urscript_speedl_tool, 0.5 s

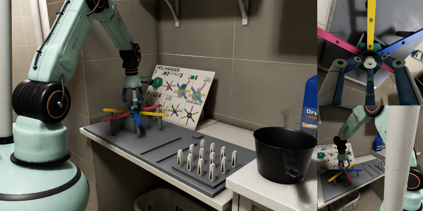R -122 352 1209, 3 100 -1, -74 1 -67, 27, tips 0 -21 146, 19 10 145, -19 12 146. Base. Camera 479, -1 28 96, 100 2 0

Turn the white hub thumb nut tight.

speedl(in_tool([0.003, 0.001, 0.000, -0.07, 0.04, 2.14]), a=5)
rq_move(233)
set_thumb([0.000, 0.000, 0.000])
set_index([0.000, 0.000, 0.000])
set_middle([-0.003, -0.001, 0.002])
set_base([0.000, 0.000, 0.000])
